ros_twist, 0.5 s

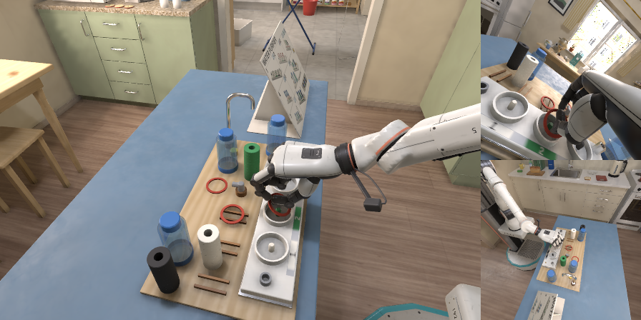R 610 -154 80, 39 1 -92, 92 4 39, 0, tips 25 56 154, 27 78 156, 9 64 89, -14 61 79, -31 59 72. Base. Camera 543 294 606, 22 -72 -66, -96 -28 -2

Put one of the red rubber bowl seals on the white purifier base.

twist: {linear: {x: 0.002, y: 0.004, z: -0.021}, angular: {x: 0.00, y: 0.00, z: 0.00}}
gripper: {position: 0.000}
thumb: {thumb_x: 0.000, thumb_y: 0.000, thumb_z: 0.000}
index: {index_x: 0.000, index_y: 0.000, index_z: 0.000}
middle: {middle_x: 0.000, middle_y: 0.000, middle_z: 0.000}
ring: {ring_x: 0.000, ring_y: 0.000, ring_z: 0.000}
little: {little_x: 0.000, little_y: 0.000, little_z: 0.000}
cmd_vel: {linear: {x: 0.000, y: 0.000}, angular: {z: 0.000}}
